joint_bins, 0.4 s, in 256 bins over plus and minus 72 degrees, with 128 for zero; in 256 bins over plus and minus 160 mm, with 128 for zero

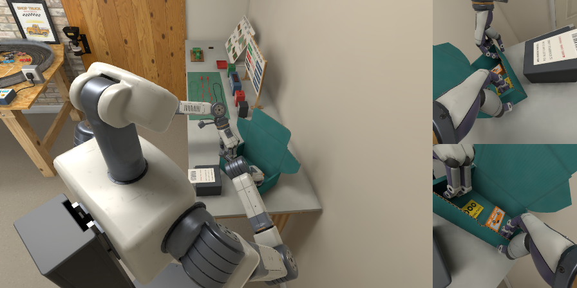R joints 34 21 -56 113 6 -99 67, 498 -59 74, 0 0 -100, 98 -17 0, 19, tips 15 30 125, 24 63 126, 6 64 125, -10 39 63, -22 39 56. L joints 66 35 -79 75 107 -67 -70, 560 118 75, 0 0 -100, 17 99 0, 25, tips 15 -27 124, 24 -66 125, 7 -67 125, -10 -40 62, -22 -39 56. Torso joints 780. Base. Camera -76 -330 915, 55 44 -71, 67 -74 5

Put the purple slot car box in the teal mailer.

130 128 129 130 129 125 127 48 128 128 128 128 128 128 128 128 128 128 128 129 128 128 129 130 129 128 129 129 127 129 64 128 128 128 128 128 128 128 128 128 128 128 130 128 128 129 129 128 128 128
